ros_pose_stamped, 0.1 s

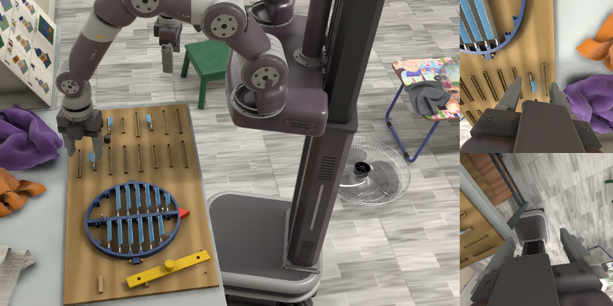R 332 -112 89, 0 0 -100, 0 -100 0, 94. L 468 289 73, 0 4 -100, 100 -2 -1, 58. Base. Camera 45 1221 1072, 5 -70 -71, -99 -12 5
right_pose: {position: {x: 0.3316, y: -0.1122, z: 0.0886}, orientation: {x: 1.000, y: 0.000, z: -0.001, w: 0.001}}
right_gripper: {position: 0.0940}
left_pose: {position: {x: 0.4682, y: 0.2887, z: 0.0726}, orientation: {x: -0.714, y: -0.700, z: -0.011, w: 0.014}}
left_gripper: {position: 0.0585}
base: {forward: 0.0000, left: 0.0000, turn_left: 0.000}

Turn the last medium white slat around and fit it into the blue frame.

right_pose: {position: {x: 0.3317, y: -0.1123, z: 0.0884}, orientation: {x: 1.000, y: 0.000, z: -0.001, w: 0.001}}
left_pose: {position: {x: 0.4962, y: 0.2399, z: 0.0716}, orientation: {x: -0.851, y: -0.525, z: -0.003, w: 0.000}}
base: {forward: -0.0002, left: 0.0000, turn_left: 0.000}
